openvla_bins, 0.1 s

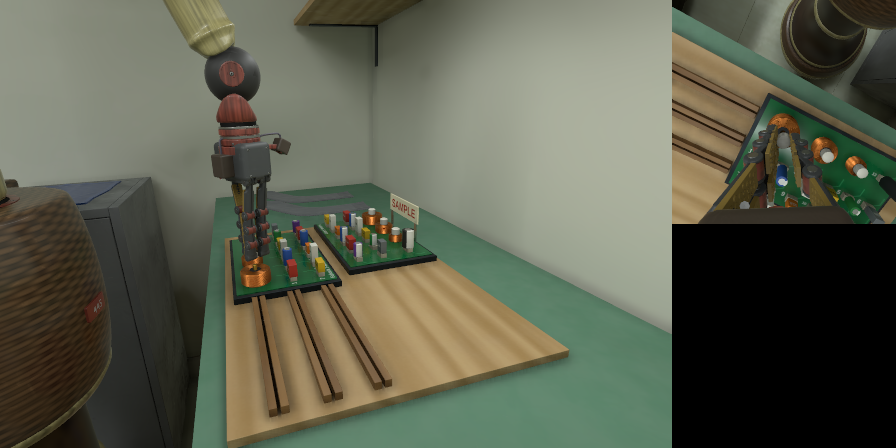R -148 38 640, 3 95 31, -73 -19 66, 15. Camera 325, -4 -95 -31

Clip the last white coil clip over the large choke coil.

128 129 128 128 128 128 0
